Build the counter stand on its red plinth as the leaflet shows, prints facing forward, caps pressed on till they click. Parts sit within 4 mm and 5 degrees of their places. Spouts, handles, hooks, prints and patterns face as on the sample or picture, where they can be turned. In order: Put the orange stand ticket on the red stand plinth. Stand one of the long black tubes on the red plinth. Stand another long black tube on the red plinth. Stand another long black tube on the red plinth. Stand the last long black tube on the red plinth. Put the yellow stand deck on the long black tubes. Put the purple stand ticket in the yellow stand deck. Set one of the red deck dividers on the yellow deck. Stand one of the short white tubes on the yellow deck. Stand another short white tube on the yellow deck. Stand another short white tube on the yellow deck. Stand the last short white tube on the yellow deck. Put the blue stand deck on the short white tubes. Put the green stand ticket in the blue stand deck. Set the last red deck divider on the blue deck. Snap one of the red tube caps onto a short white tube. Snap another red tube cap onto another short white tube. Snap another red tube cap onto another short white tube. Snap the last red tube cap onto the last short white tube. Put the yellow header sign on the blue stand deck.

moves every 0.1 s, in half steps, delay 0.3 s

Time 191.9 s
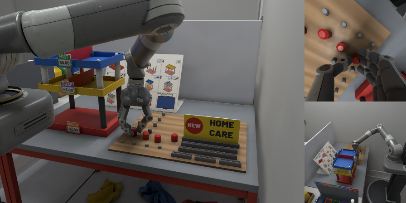C519 R478609496493600498402492481020t500481674i530515676m500524679r470516676e500497409

R491412501500512500500t500503500m500491498r500501501e489456484
R489402501498522499500t500502500i500502501m500492498r500502501e485450482
R491406501498530499500t500501500i500502501m500493498r500502501e482448484
R489412501498534499500t500501500i500503501r500502501e482452485
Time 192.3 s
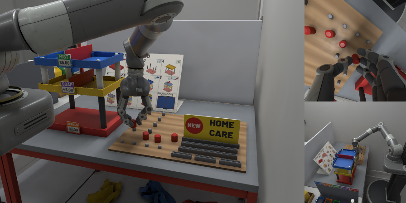C519 R477596496493600499402493483020t500480675i530513676m500524679r470515676e498488406

R491418501498534499500t500501500m500495499r500503501e481456487
R493422502498536499500t500501500i500502501e481458487
R494422500498536499500t500500499i500502501e481460487
R494422500499534497500m500496499e479460487
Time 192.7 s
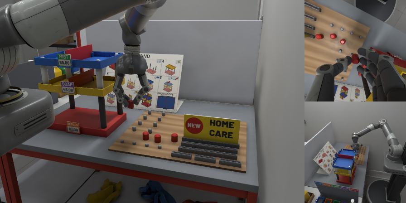C519 R475575496494600500400494506021t500478676i530516677m500522678r470517677e494477402

R492422499499534497500t500501500r500501500e477460488
R489422501500536500500t500502500e476460490
R484424503500536500500t500504499i500499500m500496499r500499500e477462494
R479426506498534499500r500499500
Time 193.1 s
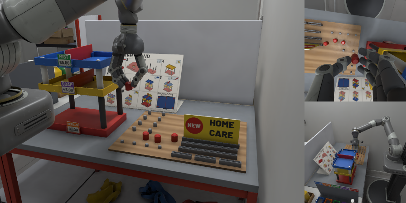C519 R473557496495600501406495533022t500476676i530518678m500522679r470519678e489468399

R465432509498534499500
R453440514500536500500t500502500
R444450517500536500500i500501500r500501500
R437460519500534500500t500501500e480478523
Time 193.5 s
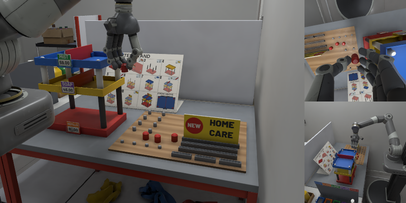C519 R469540497497600502418496558021t500477676i530517678m500522679r470518678e483459398

R432468522500534500500m500497499e482482528
R429474523500534500500e478480528
R427478522502536501500e475480532
R427480522502536501500e475480532
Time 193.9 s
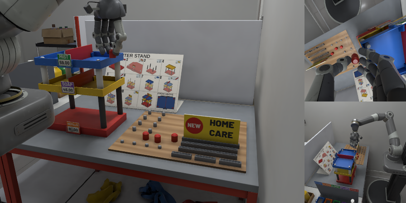C519 R456530501498600503437496578022t500477676i530518678m500521679r470519678e478453403

R427480522502534501500e473480535
R427482522502534501500e471482537
R427484522502534501500e469482536
R427484524502536501500e468482538
